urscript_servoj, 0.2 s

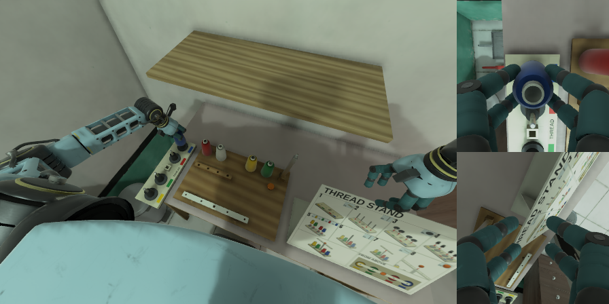R joints 79 82 -74 130 -88 95 23, 360 -300 335, -1 0 -100, -91 -41 1, 29, tips 19 -23 131, 19 23 131, -19 23 131, -19 -23 131. L joints 16 62 -31 95 -123 62 -74, 494 392 133, 32 -3 -95, -8 -100 0, 25, tips 19 20 130, 19 -21 131, -19 -20 131, -19 21 131. Torso joints 845. Base. Head 18 58. Camera 119 22 731, 50 16 -85, 31 -95 0
servoj([1.3812, 1.4372, -1.2942, 2.2711, -1.5329, 1.6598, 0.4088]) # right
rq_move(188) # right
set_thumb([0.019, -0.023, 0.131]) # right
set_index([0.019, 0.023, 0.131]) # right
set_middle([-0.019, 0.023, 0.131]) # right
set_ring([-0.019, -0.023, 0.131]) # right
servoj([0.2806, 1.0861, -0.5461, 1.6626, -2.1518, 1.0897, -1.2855]) # left
rq_move(198) # left
set_thumb([0.019, 0.020, 0.130]) # left
set_index([0.019, -0.021, 0.131]) # left
set_middle([-0.019, -0.020, 0.131]) # left
set_ring([-0.019, 0.021, 0.131]) # left
set_torso([0.845])
set_base([0.000, 0.000, 0.0000])
set_head([0.3131, 1.0111])

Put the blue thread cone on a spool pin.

rq_move(187) # right
set_ring([-0.019, -0.022, 0.131]) # right
servoj([0.2731, 1.0336, -0.5776, 1.5913, -2.1931, 1.0331, -1.3060]) # left
rq_move(232) # left
set_thumb([0.018, 0.013, 0.128]) # left
set_index([0.020, -0.009, 0.127]) # left
set_middle([-0.018, -0.007, 0.127]) # left
set_ring([-0.018, 0.008, 0.127]) # left
set_base([0.000, 0.000, -0.0001])
set_head([0.3102, 1.0108])
